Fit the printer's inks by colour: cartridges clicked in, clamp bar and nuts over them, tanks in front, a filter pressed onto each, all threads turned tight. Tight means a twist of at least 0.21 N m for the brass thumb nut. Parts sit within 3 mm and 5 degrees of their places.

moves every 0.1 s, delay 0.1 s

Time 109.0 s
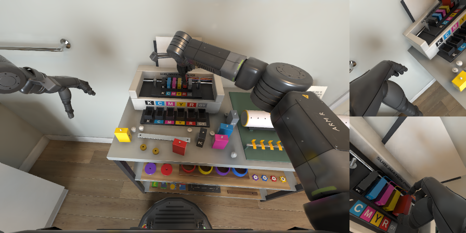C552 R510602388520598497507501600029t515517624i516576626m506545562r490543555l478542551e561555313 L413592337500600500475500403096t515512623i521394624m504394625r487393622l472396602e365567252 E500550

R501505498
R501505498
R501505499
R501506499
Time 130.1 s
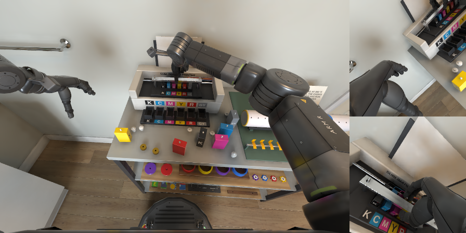C552 R501601389500600501507499600031t515524624i523570625m506570625r490541562l478540555e561558313 L413591337500600500475500403096t515512623i521394624m504394625r487393622l472396602e365566252 E500550

R501474499r500500502
R501475499
R501481499r500499501
R501488499r500499501
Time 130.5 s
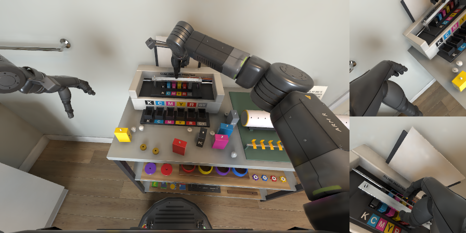C552 R501593389500600501507499600031t515524624i523570625m506570625r490541565l479539559e561554313 L413591337500600500475500403096t515512623i521394624m504394625r487393622l472396602e365566252 E500550

hold
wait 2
Ri500501500
Rt500496501i500506502m500496498
Rt500486502i498517502m499483486
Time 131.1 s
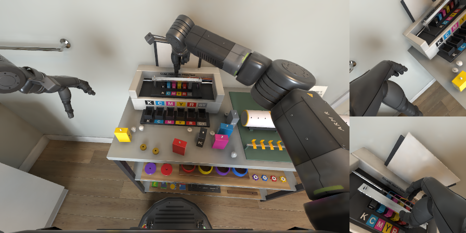C552 R501591389500600501507499600032t515524624i523570625m506570625r490540566l479539559e561553313 L413591337500600500475500403096t515512623i521394624m504394625r487393622l472396602e365566252 E500550

Rt500473501i496528501m499476470
Rt500470498i493529497m500481459
Rt500477497i494519496m501490468
Rm501497482
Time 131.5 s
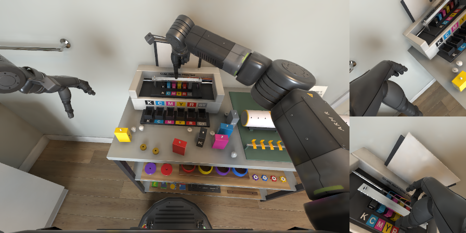C552 R500591389500600501507499600057t515500626i520597627m505546596r490540566l479539559e561553313 L413591337500600500475500403096t515512623i521394624m504394625r487393622l472396602e365566252 E500550

Ri498503499m500498493
Rm500499494
Rm500500496
hold
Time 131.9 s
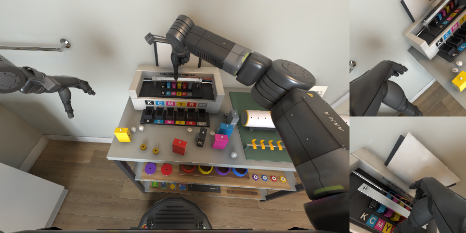C552 R501591389500600501507499600071t515488623i515605624m506543577r490540566l479539559e561553313 L413591337500600500475500403096t515512623i521394624m504394625r487393622l472396602e365566252 E500550

R501499497t500507502i500498501
R498503489500501500500t500513502i500492502
R495507477500502500500t500516501i500489501e507503499
R490512463500502500500i500488501e509506499
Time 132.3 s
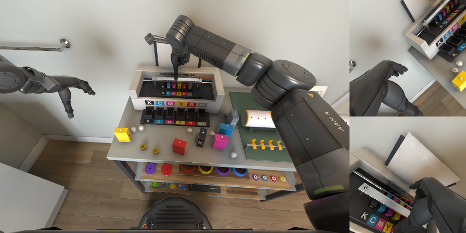C552 R500591387500600501507499600065t515494624i515602625m506543575r490540566l479539559e561553313 L413591337500600500475500403096t515512623i521394624m504394625r487393622l472396602e365566252 E500550

R487514452500503500500t500509499e510508498
R486517446499503500500t500510500i500491500e506511499
R485517445499504500500t500514500i500490500e502511499
R486518445499504500500t500512500i500490499e498513499
